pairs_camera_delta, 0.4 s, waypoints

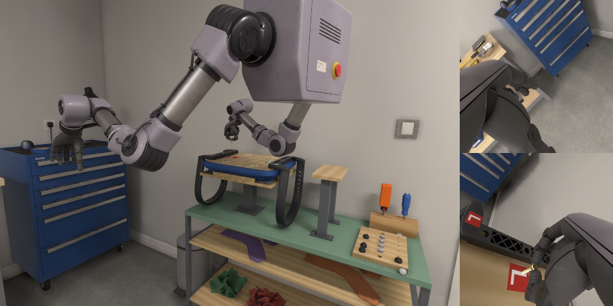R 12 -68 1383, 8 94 33, -60 -22 77, 0, tips 16 34 109, 22 55 110, 5 44 68, -11 41 61, -27 39 55. L -536 40 867, -2 99 17, 71 13 -69, 96, tips 15 12 123, 26 -105 124, 5 -106 125, -16 -106 122, -40 -102 103. Base. Camera 1263, 2 -99 -17

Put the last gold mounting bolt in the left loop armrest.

R: position x=-28 y=+16 z=+85 rotation rx=-0.1 ry=-0.5 rz=-0.2 grip=+1 thumb thumb_x=+1 thumb_y=+3 thumb_z=-1 index index_x=+0 index_y=-2 index_z=-2 middle middle_x=+0 middle_y=+0 middle_z=+0 ring ring_x=+0 ring_y=+0 ring_z=+0 little little_x=+0 little_y=+0 little_z=+0 | L: position x=+0 y=+0 z=+0 | base forward=+0 left=+0 turn_left=+0.0
